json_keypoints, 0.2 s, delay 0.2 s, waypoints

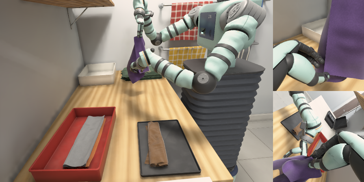R 444 -59 1156, 12 6 -99, 5 100 7, 0, tips 12 28 106, 18 41 105, 3 41 106. L 461 -11 959, -28 -65 -71, -92 40 0, 20, tips 13 -23 104, 18 -55 105, 3 -56 105. Base. Camera 493 907 1258, -1 -90 -43, -100 3 -5
{"right": {"points": [429.5, -66.5, 1274.5, 443.8, -68.9, 1155.0, 444.8, -49.0, 1156.4], "thumb": [12.4, 28.5, 106.1], "index": [18.3, 40.5, 105.0], "middle": [3.5, 40.9, 105.7]}, "left": {"points": [494.7, 66.4, 1043.9, 443.2, -3.6, 958.8, 479.6, -19.3, 958.9], "thumb": [12.6, -23.1, 104.0], "index": [18.0, -55.0, 105.1], "middle": [3.4, -55.7, 105.3]}, "base": [0.0, 0.0, 0.000]}

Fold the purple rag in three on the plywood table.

{"right": {"points": [429.2, -65.4, 1274.8, 443.4, -68.0, 1155.3, 444.4, -47.6, 1156.7], "thumb": [14.7, 52.9, 97.4], "index": [16.0, 27.9, 99.7], "middle": [3.9, 34.7, 102.4]}, "left": {"points": [485.7, 56.6, 1042.4, 433.5, -13.0, 957.4, 469.9, -29.1, 957.5], "thumb": [12.6, -23.4, 104.1], "index": [18.1, -55.2, 105.1]}, "base": [0.1, -0.5, 0.000]}
